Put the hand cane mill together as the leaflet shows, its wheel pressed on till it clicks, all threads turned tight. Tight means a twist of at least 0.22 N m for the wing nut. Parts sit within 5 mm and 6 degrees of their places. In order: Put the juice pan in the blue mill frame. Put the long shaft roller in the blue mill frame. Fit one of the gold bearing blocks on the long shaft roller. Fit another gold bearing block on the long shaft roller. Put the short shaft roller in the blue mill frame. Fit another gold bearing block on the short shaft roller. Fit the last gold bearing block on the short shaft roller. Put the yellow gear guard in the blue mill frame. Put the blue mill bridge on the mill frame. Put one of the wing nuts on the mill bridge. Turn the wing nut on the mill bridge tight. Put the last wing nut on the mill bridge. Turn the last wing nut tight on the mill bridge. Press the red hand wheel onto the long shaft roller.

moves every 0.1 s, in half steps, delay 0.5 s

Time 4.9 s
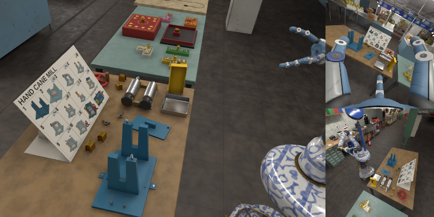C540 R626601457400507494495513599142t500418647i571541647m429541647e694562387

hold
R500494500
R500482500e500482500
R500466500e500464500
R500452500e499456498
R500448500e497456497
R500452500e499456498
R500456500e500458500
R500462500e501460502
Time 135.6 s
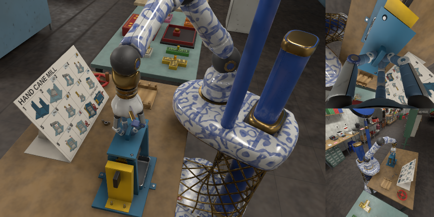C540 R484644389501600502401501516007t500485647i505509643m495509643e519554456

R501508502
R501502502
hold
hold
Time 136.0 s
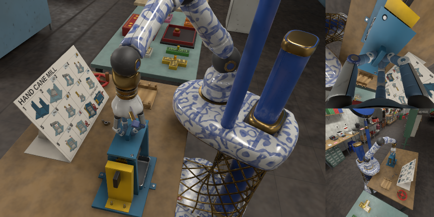C540 R484645389501600502401501516007t500485647i505509643m495509643e519554456

R500498500t500521489i482486486m518486486
Rt500501500i499500500m501500500
R501496502t500499500i501500500m499500500
R501492502t500499500i501501500m499501500
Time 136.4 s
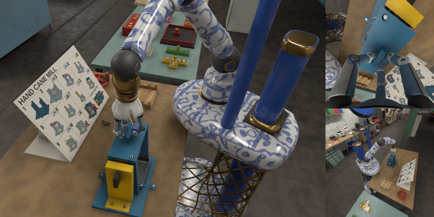C540 R484647390501600501401501516007t500485647i505509643m495509643e518555456

R501480502t500499499i501500499m499500499
R500466503t500498499i501500499m499500499
R490460522498494501500t500492499i509503501m491503501
R477462547497484505500t500488499i515504502m485505502
R465468575492472515500t500491500i515504503m486504503
R458476595487462527500m490502502e559458581
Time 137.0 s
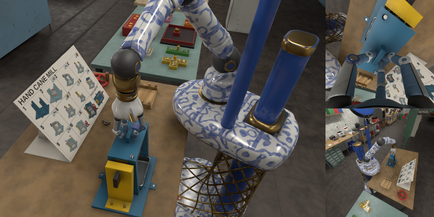C540 R484646390501600501401501516013t500482648i507511644m493511644e518554456

R451490609486456539500i506501501
R448506614492452546500m497500500
R453526602504448547500
R460546585513444542500
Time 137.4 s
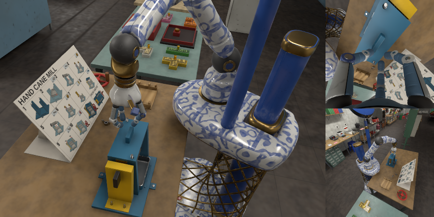C540 R480638396498600499400498508030t500473647i517513645m483513645e522551461

R464566571524440524500
R467582566532438507500
R466594564535440485500
R464600563535444470500
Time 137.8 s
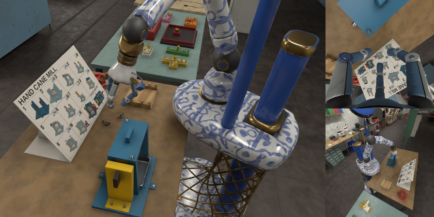C540 R469638419471595487408469476041t500471647i525514646m476514647e537542476

R465598560530450464500
R469590556521454463500
R477580549513462470500e425596536
R480574544509470479500
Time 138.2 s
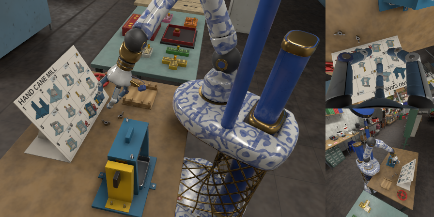C540 R462653434465593488434466433042t500471647i525514646m475514647e535544483

R483562536504478489500
R490550525502486496500
R495536512
R498524504
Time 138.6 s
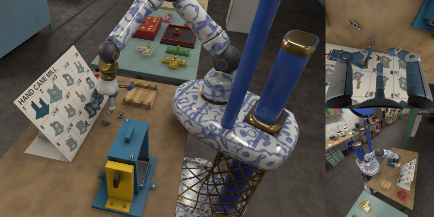C540 R455673447493600498459495409042t500471647i525514646m475514647e512564494

R498510501
R500502500
R500500500500500500500
hold
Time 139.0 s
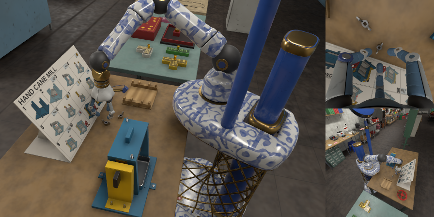C540 R452686453501600500473500404042t500471647i525514646m475514647e503578499

hold
R503514497500498500500
R506532498
R504542499500498500500
R502540499
R502532499
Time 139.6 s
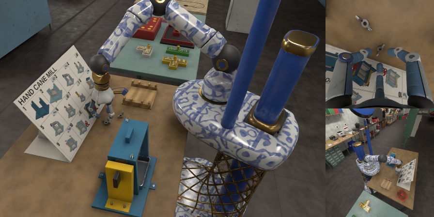C540 R452688454501600500473500404042t500471647i525514646m475514647e502580498

R500522500
hold
R501502502
hold
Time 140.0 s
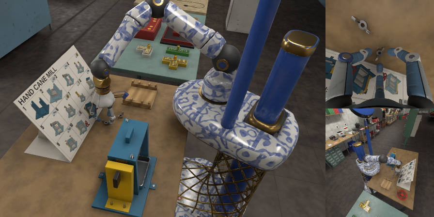C540 R452694453501600500474500403042t500471647i525514646m475514647e500582498

hold
Rt500504500i498499500m502499500
Rt500509500i493496500m507496500
Rt500513500i490494500m510494500
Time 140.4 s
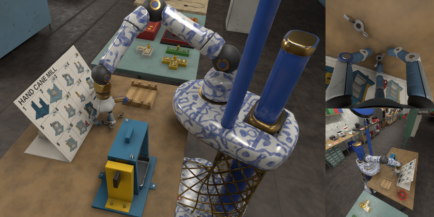C540 R452699453501600500474500403042t500471647i525514646m475514646e498585497

Rt500513500i490494500m510494500
Rt500506500i490495500m509495500
Rt500505500i496497500m505497500
Rt500503499i499499499m502498499
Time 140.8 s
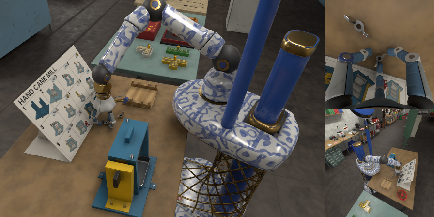C540 R453699453501600500474500403039t500473647i524514646m476514646e498585497

Rt500509496i495496497m507495496
Rt500513493i489493493m513491492
Rt500515492i486491491m516489490
Rm515488490
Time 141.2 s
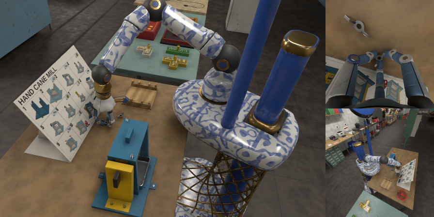C540 R453699453501600500474500403017t500484648i514509647m486509647e498585497

Rt500510495i494494496m509490493
Ri494495497m509490494
hold
Rm508490494
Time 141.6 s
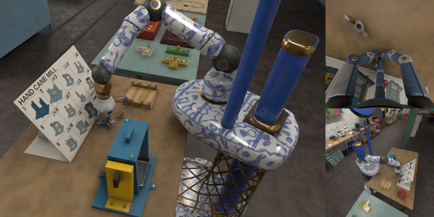C540 R453699453501600500474500403013t500486647i511508646m487509647e498585497

R500498500
R500484500
R502468499
R502450493500498500500e517474507
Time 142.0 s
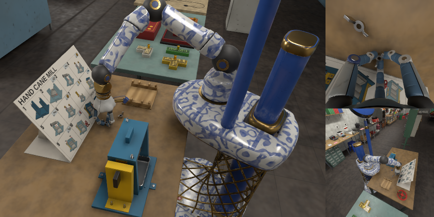C540 R453699453501600500474500403013t500486647i511507645m488509646e498585497

R505436485498494501500e521466506
R513426470497490508500t500512495i494494496m509488494e531448502
R522416452494484518500t500513494i492493495m510487493e543432495
R528406441492478531500m510487492e560414490
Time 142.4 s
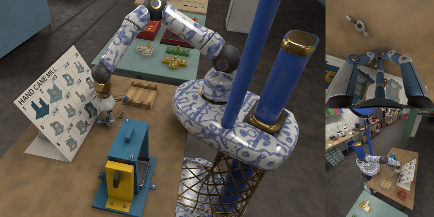C540 R453697453501600500474500403013t500486647i511507645m487509646e499584497

R531400438490472540500t500514492i491492494m512486491
R530398437490470546500t500515492i491492494
R531400436491468548500
R532398433494466545500
